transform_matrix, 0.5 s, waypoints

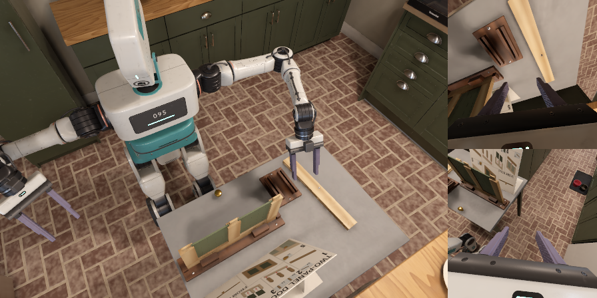R 372 -394 352, 49 24 -84, 42 -91 -2, 74. L 497 428 177, 47 -9 -88, 22 97 2, 78. Base. Camera 848 -90 1171, -50 24 -83, 46 89 -2
right matrix: 0.766 0.419 0.488 0.372 0.341 -0.908 0.244 -0.394 0.545 -0.021 -0.838 0.352; gripper: 0.074
left matrix: -0.855 0.222 0.469 0.497 0.207 0.975 -0.085 0.428 -0.476 0.024 -0.879 0.177; gripper: 0.078
base: 0.000 0.000 0.000

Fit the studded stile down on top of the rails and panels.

right matrix: 0.766 0.418 0.488 0.372 0.341 -0.908 0.243 -0.394 0.545 -0.020 -0.838 0.352
left matrix: -0.832 -0.130 0.540 0.486 -0.109 0.992 0.070 0.507 -0.544 -0.001 -0.839 0.055
